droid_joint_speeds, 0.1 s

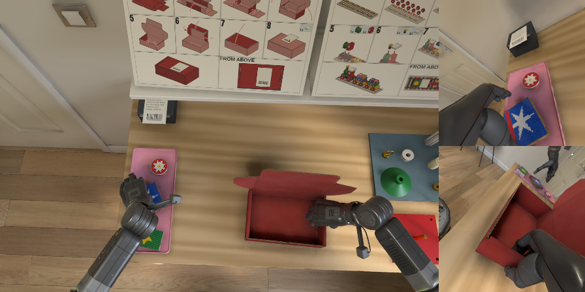R joints 79 26 -74 70 97 -70 -52, 562 -76 26, 0 -9 -100, 1 100 -9, 5, tips 14 36 123, 20 55 124, 5 56 124, -13 57 122, -27 57 109. L joints 68 68 -63 94 47 -71 63, 553 467 62, 0 0 -100, -83 -56 0, 96, tips 15 16 121, 21 -106 124, 4 -110 123, -12 -110 120, -28 -108 100. Torso joints 207. Base. Camera 369 202 1163, 33 6 -94, 16 -99 -1

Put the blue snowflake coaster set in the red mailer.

[0.00, 0.00, 0.00, -0.01, 0.00, 0.00, 0.00, 1.00, 0.000, 0.000, 0.000, 0.000, 0.000, 0.000, 0.000, 0.000, 0.000, 0.000, 0.000, 0.000, 0.000, 0.000, 0.000, -0.25, -0.09, -0.08, -0.13, -0.19, 0.29, 0.14, 0.00, 0.000, 0.000, 0.000, 0.000, 0.000, 0.000, 0.000, 0.000, 0.000, 0.000, 0.000, 0.000, 0.000, 0.000, 0.000, 0.000, 0.000, 0.000, 0.00]
